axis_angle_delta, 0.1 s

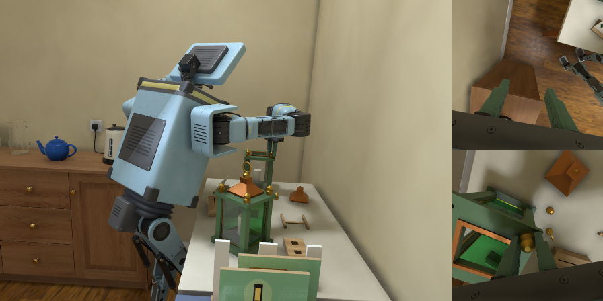R 528 -140 218, 1 0 -100, -15 -99 0, 23. L 469 401 390, 0 0 -100, -70 -72 0, 55. Base. Camera -796 -1133 622, 69 69 -24, 71 -70 5

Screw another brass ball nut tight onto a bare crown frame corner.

right position: 0.1 -0.1 0.1; rotation: 0.00 0.00 -1.00 19.5; gripper: 0.0
left position: 0.0 0.0 0.0
base: 0.0 0.0 0.0
